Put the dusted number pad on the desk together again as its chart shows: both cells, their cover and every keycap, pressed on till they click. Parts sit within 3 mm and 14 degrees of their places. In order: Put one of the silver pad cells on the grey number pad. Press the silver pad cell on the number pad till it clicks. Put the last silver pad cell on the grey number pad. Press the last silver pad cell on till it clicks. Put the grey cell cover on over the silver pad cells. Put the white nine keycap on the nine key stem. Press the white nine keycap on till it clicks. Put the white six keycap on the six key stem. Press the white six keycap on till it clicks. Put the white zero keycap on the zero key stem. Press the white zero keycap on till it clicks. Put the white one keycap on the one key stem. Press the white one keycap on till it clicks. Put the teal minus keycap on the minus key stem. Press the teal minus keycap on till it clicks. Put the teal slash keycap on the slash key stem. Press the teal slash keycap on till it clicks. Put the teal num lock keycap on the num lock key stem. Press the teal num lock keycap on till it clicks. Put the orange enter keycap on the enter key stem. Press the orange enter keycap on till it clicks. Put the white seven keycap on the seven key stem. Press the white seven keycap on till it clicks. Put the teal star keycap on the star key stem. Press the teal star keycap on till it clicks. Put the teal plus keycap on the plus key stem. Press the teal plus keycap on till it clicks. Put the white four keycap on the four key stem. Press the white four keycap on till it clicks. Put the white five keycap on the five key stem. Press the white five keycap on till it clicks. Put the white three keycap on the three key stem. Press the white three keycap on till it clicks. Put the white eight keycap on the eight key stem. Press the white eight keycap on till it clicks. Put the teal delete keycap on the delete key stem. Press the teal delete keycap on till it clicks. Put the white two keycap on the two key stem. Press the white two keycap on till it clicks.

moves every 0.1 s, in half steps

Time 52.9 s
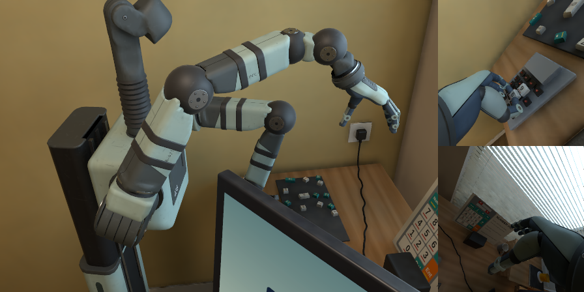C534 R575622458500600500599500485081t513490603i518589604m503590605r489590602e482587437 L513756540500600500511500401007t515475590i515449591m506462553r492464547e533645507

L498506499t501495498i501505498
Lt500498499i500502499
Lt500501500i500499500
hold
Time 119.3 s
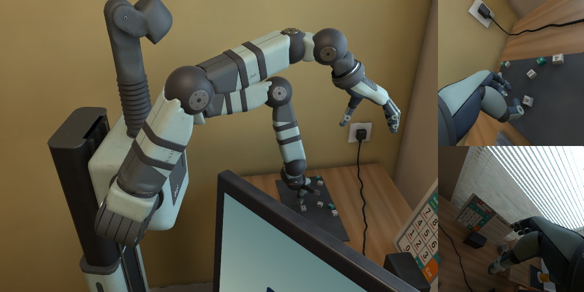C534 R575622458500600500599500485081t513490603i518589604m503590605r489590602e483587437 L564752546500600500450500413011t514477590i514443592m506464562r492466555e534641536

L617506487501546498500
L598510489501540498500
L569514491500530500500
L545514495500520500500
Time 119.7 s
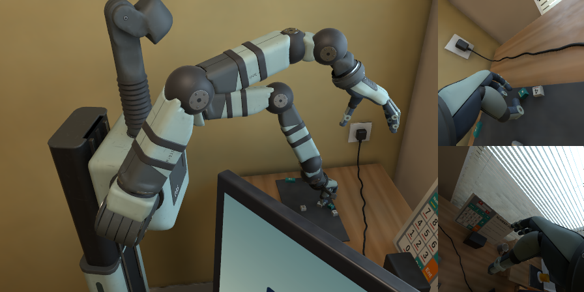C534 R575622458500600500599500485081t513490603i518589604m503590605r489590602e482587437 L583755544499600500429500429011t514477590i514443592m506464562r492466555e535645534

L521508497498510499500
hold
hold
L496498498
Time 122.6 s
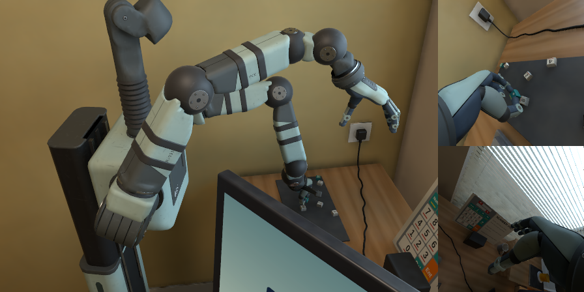C534 R575622458500600500599500485081t513490603i518589604m503590605r489590602e483587437 L561750543501600500453500411006t515474590i515449592m506464554r492466548e534640534

L374502495500446500500
L376504494500448500500
L390506494499452502500r500499499e501530503
L405506494499460502500
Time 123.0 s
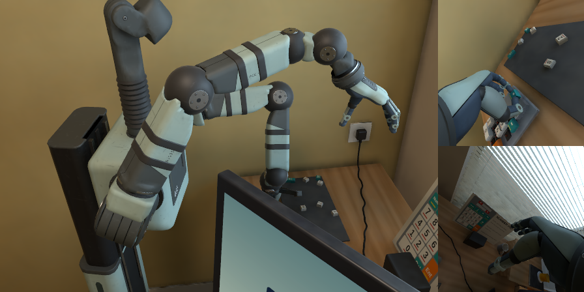C534 R575622458500600500599500485081t513490603i518589604m503590605r489590602e483587437 L534751541501600500493500400006t515474590i515449592m506463553r492465548e535645534

L430508498500470500500
L454508498502480501500
L475504497
L490500497499496502500
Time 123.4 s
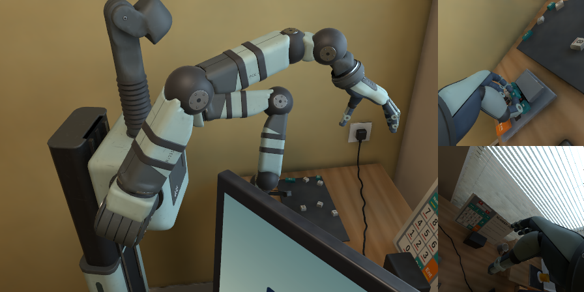C534 R575622458500600500599500485081t513490603i518589604m503590605r489590602e483587437 L523752540500600501509501400006t515474590i515449592m506463553r492464547e535648533

hold
hold
L496504498500496500500
L495510497501494498500
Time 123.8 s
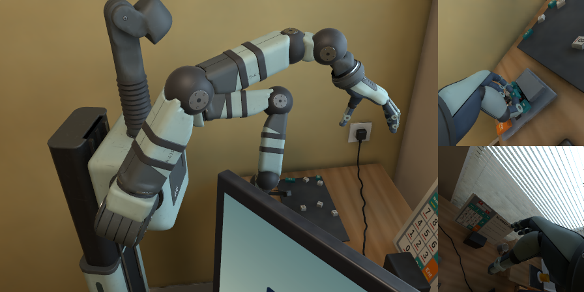C534 R575622458500600500599500485081t513490603i518589604m503590605r489590602e483587437 L523753540500600500510500401006t515474590i515449592m506463553r492464547e535648534

L496512498
L498510499500498500500
L498508499
L496506498t501495498i501505498
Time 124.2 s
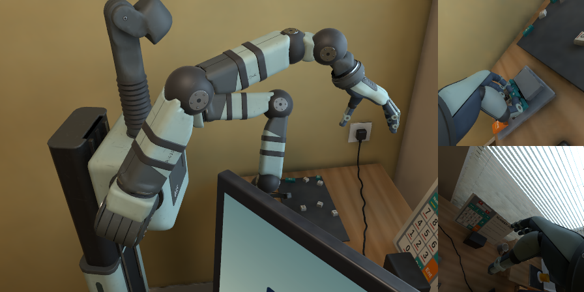C534 R575622458500600500599500485081t513490603i518589604m503590605r489590602e483587437 L523755540500600500512500401006t515474590i515449592m506463553r492464547e535651534

Lt500498499i500502499
Lt500501500i500499500
hold
Lt500501500i500498500
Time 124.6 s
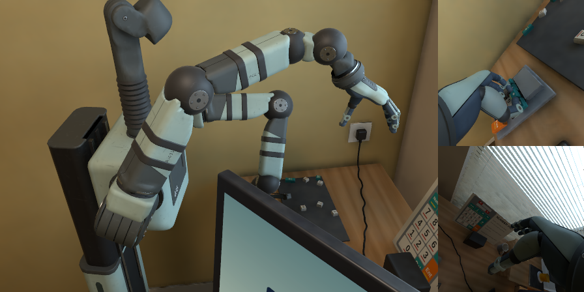C534 R575622458500600500599500485081t513490603i518589604m503590605r489590602e483587437 L522756540500600500512500401007t515475590i515448592m506463553r492464547e535651533

Lt500502500
Li500498500
L498494499t500501500
L498492499t500498500i500501500m500501509r500502509
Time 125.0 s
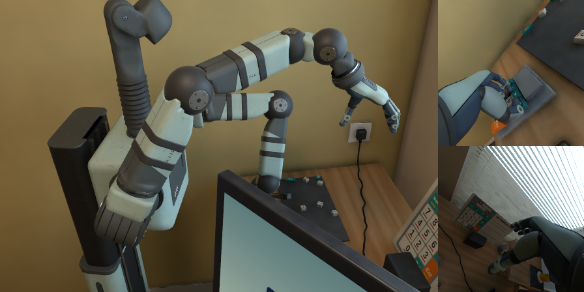C534 R575622458500600500599500485081t513490603i518589604m503590605r489590602e483587437 L522756540500600500512500401010t515477590i515446592m506463553r492464547e535651533

L498492499t500495500i500505500
L498496499
Lt500496500i500505500
Li500505500
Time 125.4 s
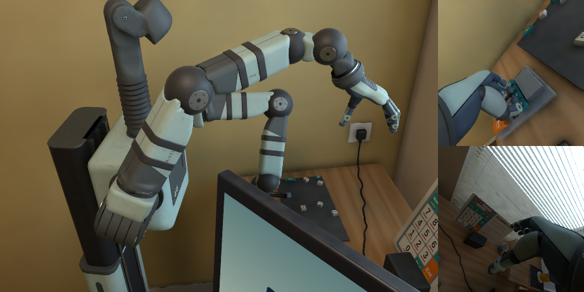C534 R575622458500600500599500485081t513490603i518589604m503590605r489590602e483587437 L523755540500600500512500401002t515472591i515451592m506464562r492466556e535650534

Li501505500
Lt500497500i501505500
Lt500496500
L498500499t500496500
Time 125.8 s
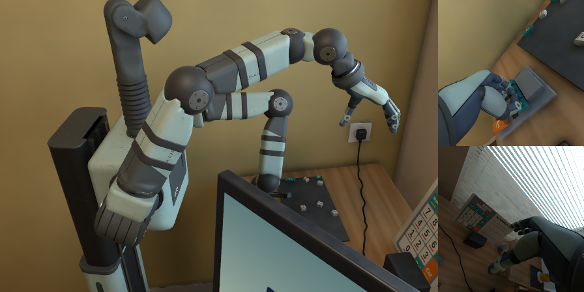C534 R575622458500600500599500485081t513490603i518589604m503590605r489590602e483587437 L523755540500600500512500401000t515469591i516457592m506464562r492466556e535650534

L498506499t500496500
L498512499t500495499
L498514499t500499499i500503499
L499518497t500497498i500505498m500500499r500500498
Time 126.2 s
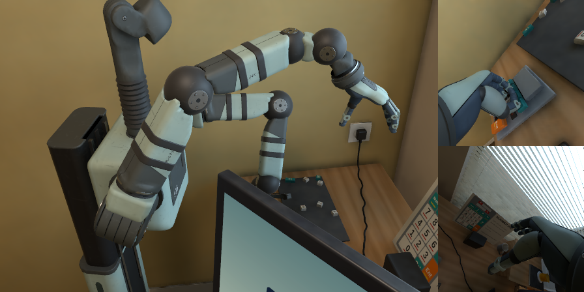C534 R574621458500600500599500485081t513490603i518589604m503590605r489590602e483587437 L523756540500600501512501401000t515466590i516457591m506464562r492466556e535651533

L497518496t501495497i501507496m500500497
Lr500500497
L497514496m500500497
Lm500500497r500500498
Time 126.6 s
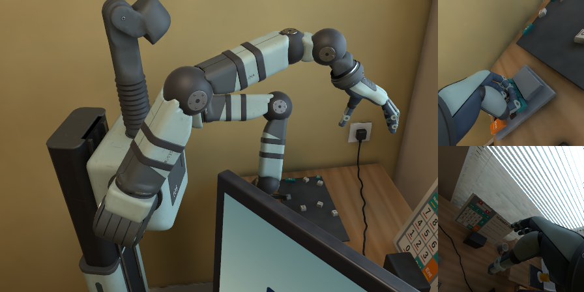C534 R574622458500600500599500485081t513490603i518589604m503590605r489590602e483587437 L522756540500600501512501401000t515467589i517458589m506464559r492466553e535652533

L499510497r500500498
L499498497m500500497r500500498
L500484500i500505499r500500498
L506476510500502500500t500498499i499501499m500500501r499500500
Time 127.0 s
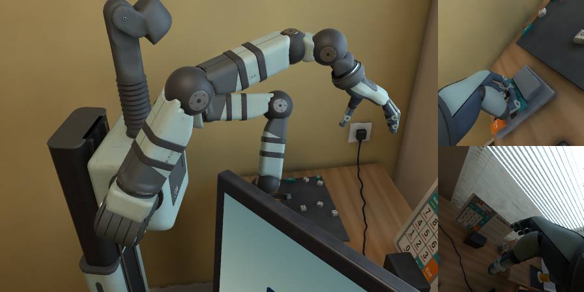C534 R575622458500600500599500485081t513490603i518589604m503590605r489590602e483588437 L523755540500600500512500401000t515467590i518459590m506464555r492466550e535650533

L516474521500504500500t500506502i498493501m500500505r500500503
L531480542501508498500t500510502i497486501r500500505
L546486562501512498500t500510502i498487501m500500505
L563490581500514500500i498491500
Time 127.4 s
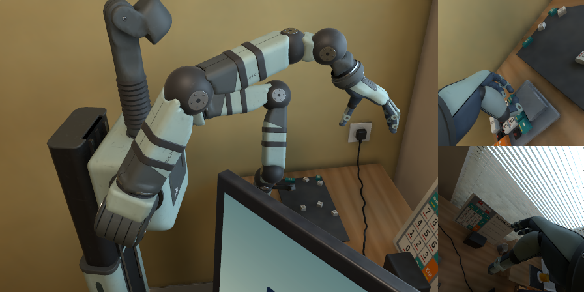C534 R574622458500600500599500485081t513490603i518589604m503590605r489590602e483587437 L529752548500600500507500400007t515475591i516447591m506464560r492466555e534645540

L575494594502516501500t500503499e482484569
L579500600503518499500i499499500e481488562
L577504599501518498500e482494551
L568506586501516498500e485504540
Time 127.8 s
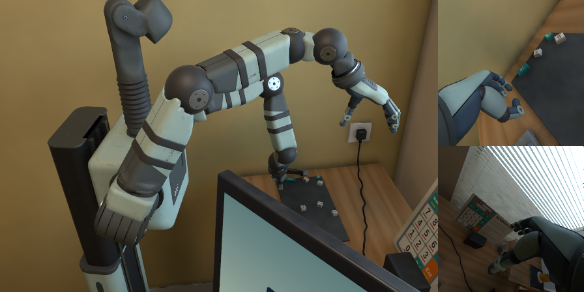C534 R575622458500600500599500485081t513490603i518589604m503590605r489590602e483587437 L544752569500600500495500400011t515478590i514443591m506464562r492466555e530642553

L555508571501514498500
L538512551500510500500
L525512532500506500500
L511508514
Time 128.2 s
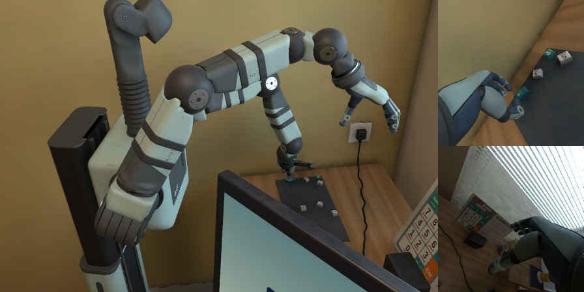C534 R575622458500600500599500485081t513490603i518589604m503590605r489590602e483587437 L553754580500600500488500401011t515478590i514444591m506464562r492466555e528644557

L501502503501502498500
hold
hold
hold
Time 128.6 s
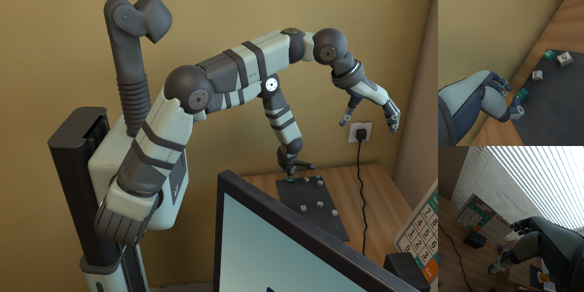C534 R575622458500600500599500485081t513490603i518589604m503590605r489590602e482587437 L554755582500600500487500401011t515478590i514444591m506464562r492466555e528645557

hold
L499508502500502500500
L500516504500504500500
L498520504
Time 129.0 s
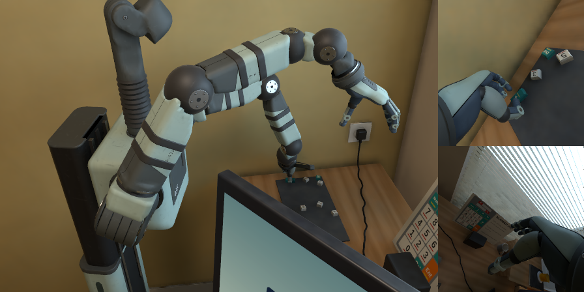C534 R575622458500600500599500485081t513490603i518589604m503590605r489590602e482587437 L554758582500600500485500401011t515478590i514444591m506464562r492466555e528646557

L498518499
L498514499
L498508499t500498500i500502500
Lt500495500i501505500
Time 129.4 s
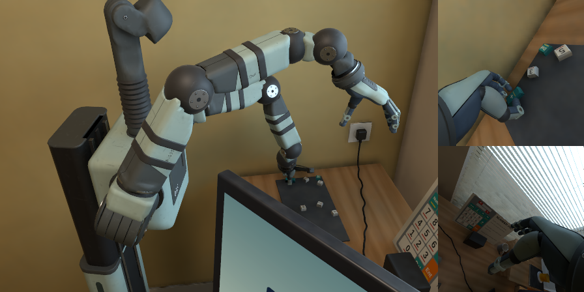C534 R575622458500600500599500485081t513490603i518589604m503590605r489590602e483587437 L554761583500600500485500401010t515477590i514445591m506464562r492466555e528649557

hold
Li501505500
Lt500499500i500503500
Lt500501499i500502499
Lt500498498i500504498m500500498r500500498
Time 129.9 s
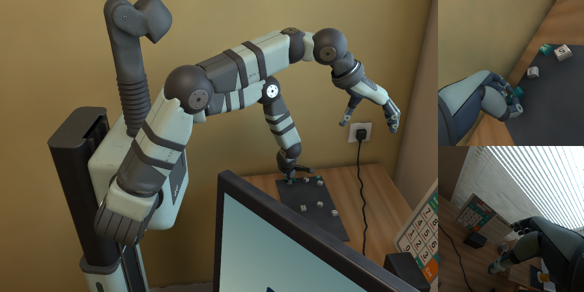C534 R575622458500600500599500485081t513490603i518589604m503590605r489590602e482587437 L554761583500600500485500401006t514475591i515448592m506464562r492466555e528649557

Lt501495497i501505497m500500497
Lr500500497
L498488499t501493497i501506497m500500497
L497476496500502500500m500500497r500500498
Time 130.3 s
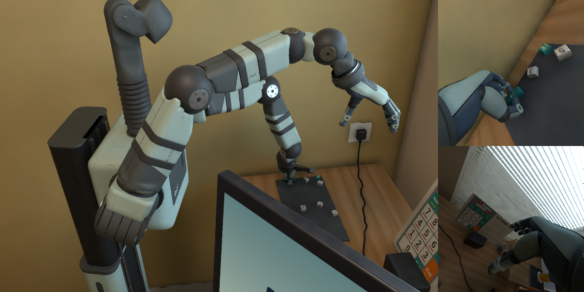C534 R575622458500600500599500485081t513490603i518589604m503590605r489590602e483587437 L554760583500600500485500401006t515475590i515449591m506464559r492466552e528649557

L495464493500510500500r500500498
L488458488502520501500m500500497r500500498
L480460477502536501500
L474468467500552500500m500500497r500499498
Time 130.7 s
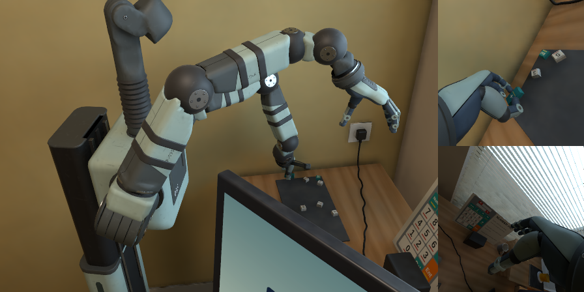C534 R575622458500600500599500485081t513490603i518589604m503590605r489590602e482587437 L552753580500600500471500404006t515475590i515449591m506464555r492466550e527640559

L464480459500570500500
L460492454502582501500
L461498452502582501500m500499499r500499498
L464500456500576500500
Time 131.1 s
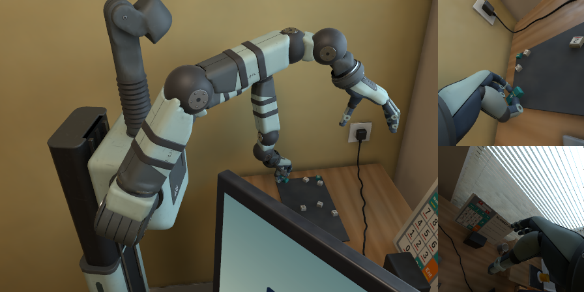C534 R575622458500600500599500485081t513490603i518589604m503590605r489590602e483587437 L545751571499600500425500433006t515475590i515449591m506463553r492465548e524634562

L464500459500572500500
L464498459500572500500e500508504
L464498459500572500500e501522507
L464498456500578500500e498534514
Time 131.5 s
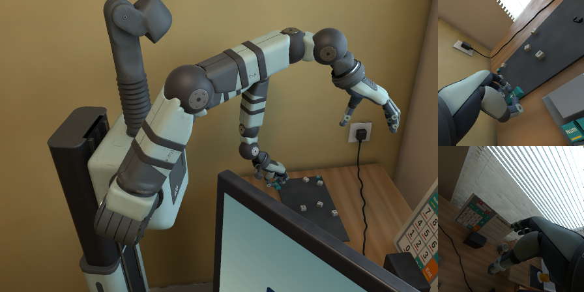C534 R575622458500600500599500485081t513490603i518589604m503590605r489590602e483587437 L538751562499600501402499479006t515475590i515449591m506463553r492464547e523634563

L460500450498586499500
L459500447498592499500
L457500446498594499500
L456500443500594500500
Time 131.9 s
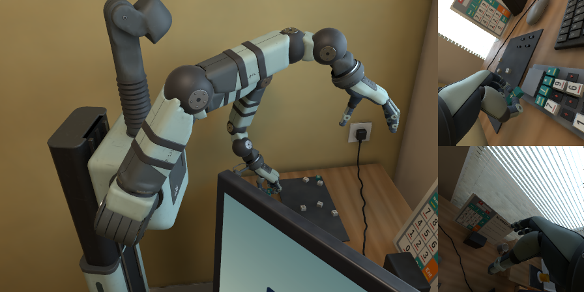C534 R575622458500600500599500485081t513490603i518589604m503590605r489590602e483587437 L531750552500600500409500541006t515475590i515449591m506463553r492464547e523640565

L455500445500594500500
L455502445500592500500
L456504448500590500500
L463504453500580500500
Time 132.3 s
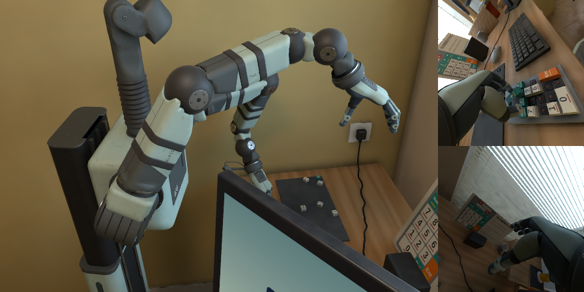C534 R575622458500600500599500485081t513490603i518589604m503590605r489590602e483587437 L522751540501600500453500588006t515475590i515449591m506463553r492464547e528643557

L468506460500566500500
L476506471499548502500
L483506481499532502500
L491504491502516501500
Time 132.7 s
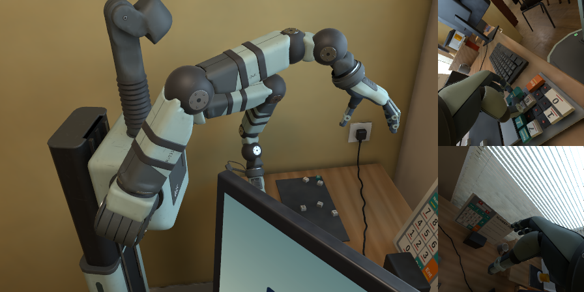C534 R575622458500600500599500485081t513490603i518589604m503590605r489590602e483587437 L517752534500600500489500599006t515475590i515449591m506463553r492464547e532644548

hold
L499498497500500500500
hold
L498498499
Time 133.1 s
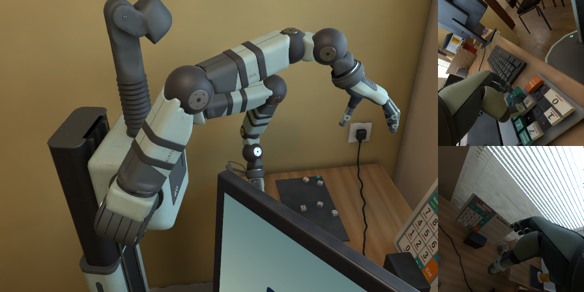C534 R575622458500600500599500485081t513490603i518589604m503590605r489590602e483587437 L517753534500600500491500600006t515475590i515449591m506463553r492464547e532645547

L496504498
L495510497500502500500
L496512498t499493498i501507497m500499500r500499500
L496510498
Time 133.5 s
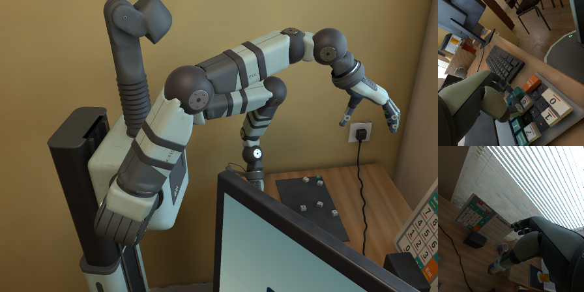C534 R575622458500600500599500485081t513490603i518589604m503590605r489590602e483587437 L517755534500600500492500600007t514475591i515449592m506462553r492464547e532646547

L498508499
L498506499t500495498i501505498
L498504499501500498500t500498499i500502499
Lt500501500i500499500
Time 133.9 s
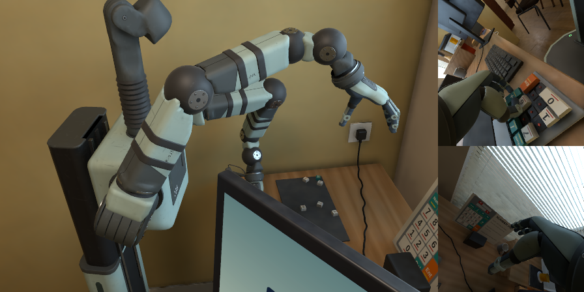C534 R574622458500600500599500485081t513490603i518589604m503590605r489590602e483587437 L516756534500600500492500600007t514475591i515449592m506462553r492464547e532648547

hold
Lt500502500i500499500
L498498499t500502500i500498500
Lt500503500
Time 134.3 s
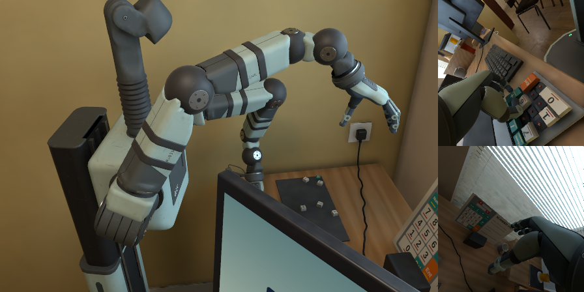C534 R575622458500600500599500485081t513490603i518589604m503590605r489590602e483587437 L517756534500600500492500600009t514476590i515447592m506462553r492464547e532648547

hold
Lt501500500i499498500m500501504r500502504
L498494499t500499500m500502506r500503505
L501492498t500499500i500502500m499501509r500502508
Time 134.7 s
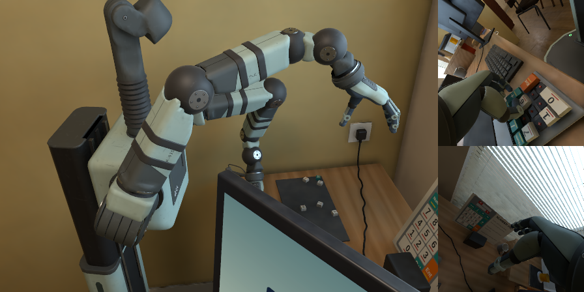C534 R575622458500600500599500485081t513490603i518589604m503590605r489590602e483587437 L517755534500600500492500600010t514477590i514445592m506464558r492466551e532648547

L501492498t500496500i501505500
Lt501495500i501505500
Lt500496500i500505500m500500501
Li500505500
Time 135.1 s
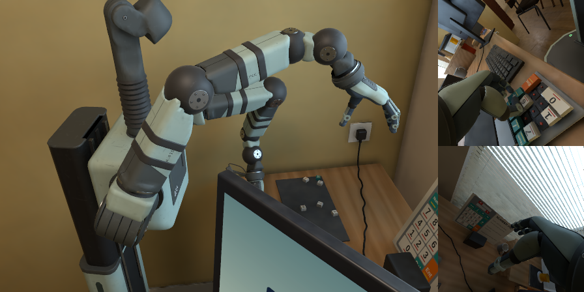C534 R575622458500600500599500485081t513490603i518589604m503590605r489590602e483587437 L517755534500600500492500600004t515473591i515450593m505464562r492466556e532647547

Lt500501499i500502499
Lt500498498i501504497m500500498r500500498
Lt500495497i501506496m500500497
Lt500494498i501506497r500500497
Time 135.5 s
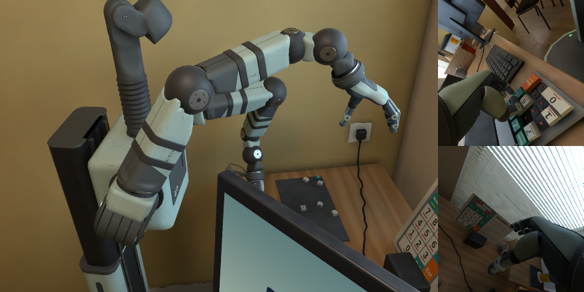C534 R575622458500600500599500485081t513490603i518589604m503590605r489590602e483587437 L517755534500600500492500600000t515471589i516455590m505464560r492466554e532647547

L496504498t500501501i500499501m500500502r500500501
L496508498t500499502i500500503r500500502
L498506499t500497502i500502502
hold
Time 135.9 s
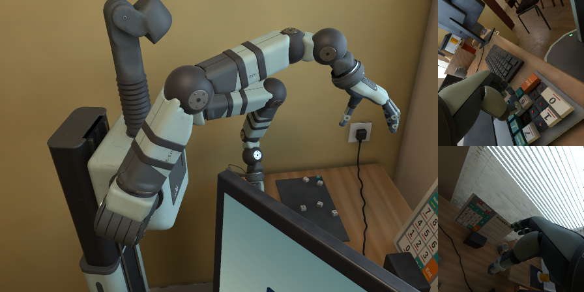C534 R574622458500600500599500485081t513490603i518589604m503590605r489590602e483587437 L517756533500600500492500600000t514469590i516456591m505464562r492466555e532648547

L498500499t500495500
Lt500496500
Lt500500499
Lt501498498i501503498m500500499r500500499
